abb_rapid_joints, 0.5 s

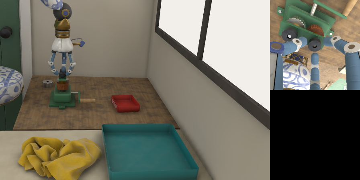R joints 53 17 60 128 -22 45 117, 400 4 145, 1 0 -100, -10 -100 0, 36, tips 0 -26 146, 22 13 146, -22 13 147. Torso joints 524. Base. Camera 444 -1360 586, 19 92 -35, 98 -17 8
MoveAbsJ [52.6,17.4,59.8,127.7,-21.8,45.1,117.4], vmax, fine, tool0;
g_MoveTo 35.7;
Set_thumb [0.0,-26.1,146.2];
Set_index [22.4,13.2,146.4];
Set_middle [-22.0,12.6,146.7];
Set_torso [523.6];
Set_base [0.0,0.0,0.0];

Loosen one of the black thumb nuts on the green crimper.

MoveAbsJ [40.7,14.4,45.7,127.9,-15.4,42.7,168.0], vmax, fine, tool0;
g_MoveTo 23.4;
Set_thumb [0.0,-20.2,146.2];
Set_index [16.9,9.9,146.4];
Set_middle [-15.0,8.8,146.8];
Set_base [0.2,0.0,0.0];
